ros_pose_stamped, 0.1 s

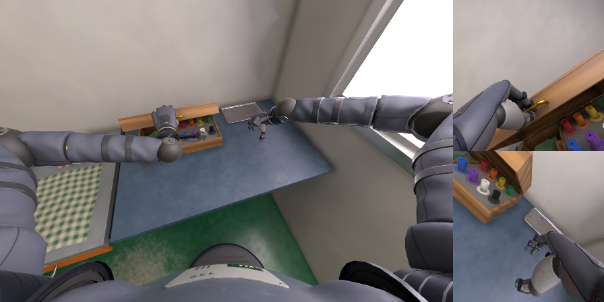R 623 -139 93, 0 0 -100, 90 44 0, 57, tips 15 11 124, 24 83 125, 6 83 125, -10 41 66, -21 39 59. L 604 215 199, 69 23 -68, -65 -21 -73, 0, tips 15 -43 124, 23 -51 125, 6 -51 124, -10 -43 56, -22 -42 51. Base. Head 0 52. Camera 126 0 592, 62 0 -78, 0 -100 0
right_pose: {position: {x: 0.6234, y: -0.1394, z: 0.0931}, orientation: {x: -0.530, y: -0.848, z: 0.002, w: 0.000}}
right_gripper: {position: 0.0569}
right_thumb: {thumb_x: 0.0152, thumb_y: 0.0108, thumb_z: 0.1243}
right_index: {index_x: 0.0235, index_y: 0.0828, index_z: 0.1252}
right_middle: {middle_x: 0.0060, middle_y: 0.0827, middle_z: 0.1252}
right_ring: {ring_x: -0.0099, ring_y: 0.0406, ring_z: 0.0656}
right_little: {little_x: -0.0213, little_y: 0.0386, little_z: 0.0592}
left_pose: {position: {x: 0.6036, y: 0.2155, z: 0.1986}, orientation: {x: -0.742, y: 0.540, z: -0.234, w: 0.322}}
left_gripper: {position: 0.0000}
left_thumb: {thumb_x: 0.0151, thumb_y: -0.0429, thumb_z: 0.1237}
left_index: {index_x: 0.0234, index_y: -0.0512, index_z: 0.1249}
left_middle: {middle_x: 0.0056, middle_y: -0.0505, middle_z: 0.1238}
left_ring: {ring_x: -0.0103, ring_y: -0.0426, ring_z: 0.0560}
left_little: {little_x: -0.0218, little_y: -0.0417, little_z: 0.0509}
base: {forward: 0.0000, left: 0.0000, turn_left: 0.000}
head: {pan: -0.001, tilt: 0.901}

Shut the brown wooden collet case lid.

right_pose: {position: {x: 0.6233, y: -0.1394, z: 0.0936}, orientation: {x: -0.530, y: -0.848, z: 0.002, w: 0.000}}
right_gripper: {position: 0.0564}
right_thumb: {thumb_x: 0.0153, thumb_y: 0.0109, thumb_z: 0.1243}
right_index: {index_x: 0.0234, index_y: 0.0828, index_z: 0.1255}
right_middle: {middle_x: 0.0059, middle_y: 0.0828, middle_z: 0.1252}
right_ring: {ring_x: -0.0099, ring_y: 0.0407, ring_z: 0.0654}
right_little: {little_x: -0.0207, little_y: 0.0387, little_z: 0.0590}
left_pose: {position: {x: 0.5897, y: 0.2105, z: 0.1793}, orientation: {x: -0.742, y: 0.541, z: -0.231, w: 0.320}}
left_thumb: {thumb_x: 0.0162, thumb_y: -0.0510, thumb_z: 0.1208}
left_index: {index_x: 0.0221, index_y: -0.0470, index_z: 0.1227}
left_middle: {middle_x: 0.0055, middle_y: -0.0479, middle_z: 0.1226}
left_ring: {ring_x: -0.0105, ring_y: -0.0429, ring_z: 0.0558}
left_little: {little_x: -0.0213, little_y: -0.0414, little_z: 0.0513}
